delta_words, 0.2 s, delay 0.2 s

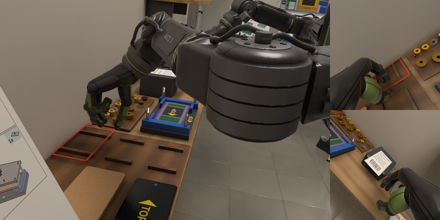R 165 215 1070, 1 100 0, -100 1 -5, 30, tips 15 24 125, 24 69 126, 6 69 126, -10 40 66, -21 39 59. L -95 267 606, 0 100 0, 98 0 -21, 18, tips 15 -28 124, 23 -61 125, 6 -62 125, -10 -40 66, -22 -39 59. Base. Camera 327, 3 35 93, 100 -10 0

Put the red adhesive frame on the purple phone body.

R away 1t500499500m500501500r500500500l500500500 L left 12 down 7 near 14 tipaway 0 close 2t500497500i501498500m500500500r500500501l500500501 B500500500
